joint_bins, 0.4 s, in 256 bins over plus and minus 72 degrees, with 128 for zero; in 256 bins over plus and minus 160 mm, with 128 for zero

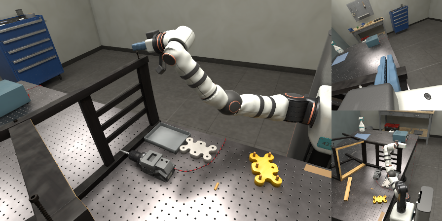R joints 106 46 44 -56 -73 22, 258 -704 375, -10 -97 -21, -99 11 -1, 3. Torso joints 509. Camera 876 -182 627, -68 -47 -56, -51 86 -10

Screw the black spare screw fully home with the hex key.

138 124 105 103 129 147 0 128
